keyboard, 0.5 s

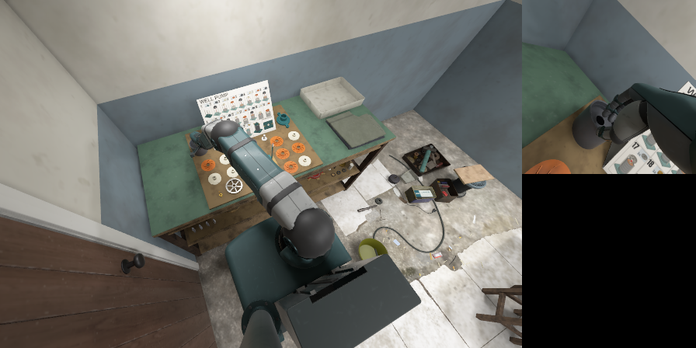R -355 875 700, -14 97 19, -59 -24 77, 20, tips 15 29 124, 21 64 125, 4 64 125. Base. Head -24 60. Camera 983, 0 86 50, 100 0 0

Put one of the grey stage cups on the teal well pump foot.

> d4 f18 s1
